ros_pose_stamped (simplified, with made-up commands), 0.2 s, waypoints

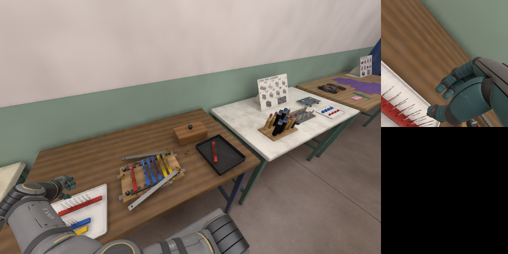R 455 432 126, 8 -2 -100, 100 -3 8, 21, tips 13 23 105, 18 56 106, 3 56 105. Base. Head -26 38. Camera 16 122 652, 70 -35 -62, -45 -90 0
pose: {position: {x: 0.4547, y: 0.4316, z: 0.1264}, orientation: {x: 0.718, y: 0.694, z: 0.024, w: 0.034}}
gripper: {position: 0.0206}
thumb: {thumb_x: 0.0127, thumb_y: 0.0229, thumb_z: 0.1049}
index: {index_x: 0.0179, index_y: 0.0559, index_z: 0.1056}
middle: {middle_x: 0.0029, middle_y: 0.0563, middle_z: 0.1050}
base: {forward: 0.0000, left: 0.0000, turn_left: 0.000}
head: {pan: -0.462, tilt: 0.670}

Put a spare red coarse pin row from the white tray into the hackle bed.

pose: {position: {x: 0.4544, y: 0.4439, z: 0.1068}, orientation: {x: 0.722, y: 0.690, z: 0.028, w: 0.034}}
gripper: {position: 0.0208}
thumb: {thumb_x: 0.0128, thumb_y: 0.0228, thumb_z: 0.1049}
index: {index_x: 0.0179, index_y: 0.0560, index_z: 0.1056}
middle: {middle_x: 0.0030, middle_y: 0.0564, middle_z: 0.1049}
base: {forward: 0.0000, left: 0.0001, turn_left: 0.000}
